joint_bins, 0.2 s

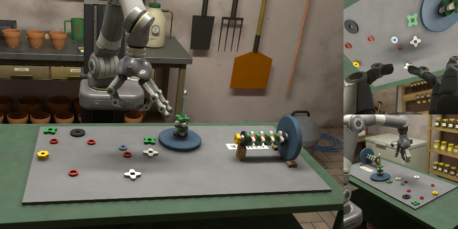R joints -25 21 -21 81 -21 89 -90, 637 81 187, 9 -4 -100, 37 93 0, 33, tips 0 -29 158, 30 122 159, 0 27 160, -30 125 157. Torso joints 620. Base. Camera 1807 -28 713, -89 19 -41, 16 98 9

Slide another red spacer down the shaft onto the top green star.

134 140 130 135 141 116 136 56 128 128 128 128 128 128 128 128 128 128 128 128 128 128 128 128
